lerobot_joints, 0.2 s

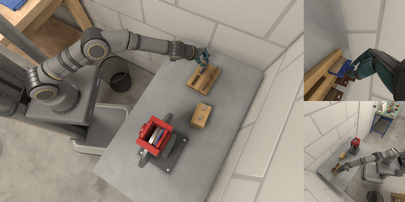R joints -33 64 -17 59 49 9 -89, 693 255 78, 57 -30 -77, 47 88 0, 7, tips 13 24 105, 13 50 106, 5 36 62. Torso joints 515. Base. Camera 554 -234 846, -12 33 -94, 99 12 -9
{"j1.pos": -32.5, "j2.pos": 64.2, "j3.pos": -16.8, "j4.pos": 58.6, "j5.pos": 48.9, "j6.pos": 8.5, "j7.pos": -88.8, "grip.pos": 8, "thumb_x.pos": 13.0, "thumb_y.pos": 24.1, "thumb_z.pos": 104.7, "index_x.pos": 13.1, "index_y.pos": 50.3, "index_z.pos": 105.7, "middle_x.pos": 4.9, "middle_y.pos": 36.3, "middle_z.pos": 62.2, "t1.pos": 514.9, "forward.pos": 0.0, "left.pos": 0.0, "turn_left.pos": 0.0}

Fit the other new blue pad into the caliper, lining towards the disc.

{"j1.pos": -32.6, "j2.pos": 64.0, "j3.pos": -17.0, "j4.pos": 58.7, "j5.pos": 48.9, "j6.pos": 8.8, "j7.pos": -88.6, "grip.pos": 0, "thumb_x.pos": 13.8, "thumb_y.pos": 37.8, "thumb_z.pos": 99.9, "index_x.pos": 15.0, "index_y.pos": 36.7, "index_z.pos": 100.4, "middle_x.pos": 4.9, "middle_y.pos": 36.2, "middle_z.pos": 59.4, "t1.pos": 514.9, "forward.pos": -0.1, "left.pos": -0.1, "turn_left.pos": 0.0}
